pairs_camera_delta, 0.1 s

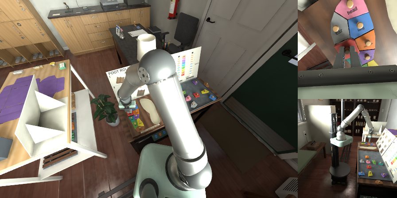R -149 96 769, -1 57 82, 100 -3 4, 11. Base. Head 10 54. Camera 734, 0 -59 -81

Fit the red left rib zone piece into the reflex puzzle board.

position x=+0 y=+5 z=+7 grip=-11 | base forward=+0 left=+0 turn_left=+0.0
